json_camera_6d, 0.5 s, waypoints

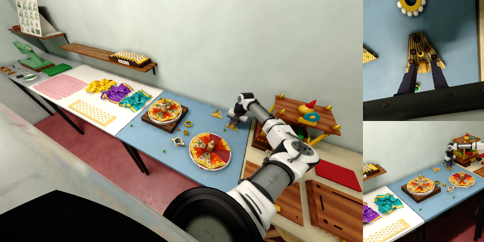R 346 30 818, 0 67 75, 83 42 -38, 29. Base. Camera 1451, 0 -67 -74
{"arm": {"position": [0.346, 0.030, 0.818], "rotation": [0.562, -0.618, 0.550, 0.827, 0.418, -0.375], "gripper": 0.029}, "base": [0.000, 0.000, 0.000]}

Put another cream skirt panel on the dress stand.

{"arm": {"position": [0.346, 0.029, 0.817], "rotation": [0.558, -0.621, 0.551, 0.830, 0.415, -0.372], "gripper": 0.000}, "base": [0.000, 0.000, 0.000]}
